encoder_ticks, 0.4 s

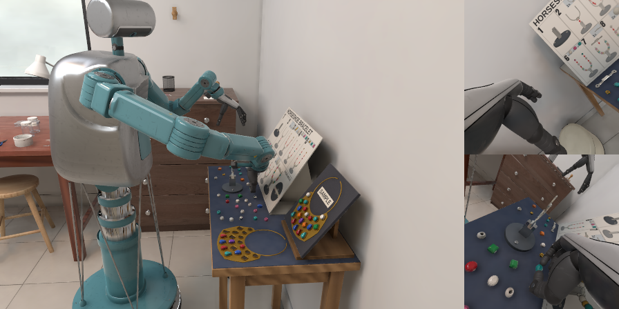R joints 78 34 -93 73 113 -49 -63, 528 -131 21, 0 0 -100, 8 100 0, 5, tips 18 31 107, 18 60 108, 7 43 71. L joints 30 34 -10 126 30 -101 27, 479 279 158, 0 0 -100, -100 0 0, 96, tips 15 12 123, 21 -106 124, 4 -106 125. Torso joints 300. Base. Camera 360 -1212 581, 8 93 -36, 100 -8 2
2936,2438,987,2874,3331,1492,1333,5,18,31,107,18,60,108,7,43,71,2387,2438,1939,3481,2392,899,2353,96,15,12,123,21,-106,124,4,-106,125,300,0,0,2048

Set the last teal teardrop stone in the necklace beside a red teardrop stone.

2949,2486,1015,2824,3413,1221,961,0,18,36,105,19,55,106,7,44,66,2387,2438,1938,3481,2391,899,2353,96,15,12,123,21,-106,124,4,-106,125,300,0,0,2048
